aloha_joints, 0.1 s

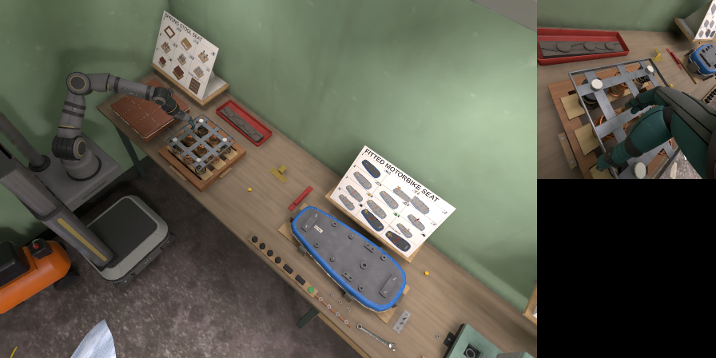R joints -34 51 -74 97 53 49 18, 522 -165 182, 4 28 -96, 39 -89 -25, 78, tips 13 -6 104, 18 85 106, 3 85 105. Torso joints 556. Base. Camera -92 -1107 1515, 42 28 -86, 64 -76 7
[-0.600, 0.888, -1.296, 1.697, 0.922, 0.858, 0.315, 0.97, 0.013, -0.006, 0.104, 0.018, 0.085, 0.106, 0.003, 0.085, 0.105, 0.556, 0.000, 0.000, 0.000]

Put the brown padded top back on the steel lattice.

[-0.669, 0.873, -1.310, 1.720, 0.934, 0.954, 0.510, 0.97, 0.013, -0.006, 0.104, 0.018, 0.085, 0.106, 0.003, 0.084, 0.105, 0.556, 0.000, 0.000, 0.000]
